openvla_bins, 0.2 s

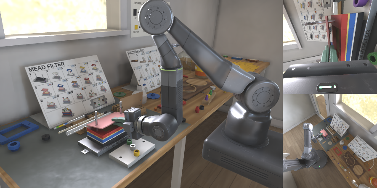R -104 109 887, -81 -3 59, 13 96 23, 3. Base. Camera 522, 3 -93 -36

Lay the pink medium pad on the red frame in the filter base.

129 128 128 128 128 128 55 128 128 128
